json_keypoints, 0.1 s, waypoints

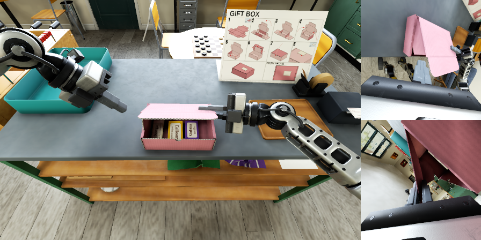R 446 -69 975, 27 94 -20, -58 -1 -81, 8. L 404 156 1037, 10 -56 -82, -3 -83 56, 0. Base. Head 0 52. Camera 115 0 1347, 62 0 -78, 0 -100 0
{"right": {"points": [413.6, -182.2, 999.3, 454.0, -69.1, 986.3, 437.7, -69.4, 963.5]}, "left": {"points": [391.5, 223.3, 1135.7, 403.6, 147.7, 1042.7, 404.1, 164.2, 1031.5]}, "base": [0.0, 0.0, 0.000], "head": [0.000, 0.901]}

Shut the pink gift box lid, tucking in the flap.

{"right": {"points": [408.7, -182.5, 990.4, 447.7, -69.3, 977.2, 436.7, -69.4, 959.9]}, "left": {"points": [352.0, 126.9, 1170.9, 379.3, 76.2, 1065.1, 380.1, 95.0, 1058.2]}, "base": [0.0, 0.0, -0.001], "head": [0.011, 0.892]}
